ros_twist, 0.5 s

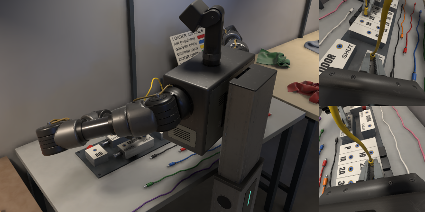R 391 -185 76, 19 73 -65, 97 -24 1, 12. L 351 31 76, -5 -76 -65, -100 6 -1, 12. Base. Camera -474 985 1002, 52 -68 -53, -79 -61 0

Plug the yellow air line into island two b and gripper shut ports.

right_twist: {linear: {x: 0.000, y: 0.000, z: -0.025}, angular: {x: 0.00, y: 0.00, z: 0.00}}
right_gripper: {position: 0.000}
left_twist: {linear: {x: 0.000, y: 0.000, z: -0.023}, angular: {x: 0.00, y: 0.00, z: 0.00}}
left_gripper: {position: 0.000}
cmd_vel: {linear: {x: 0.000, y: 0.000}, angular: {z: 0.000}}
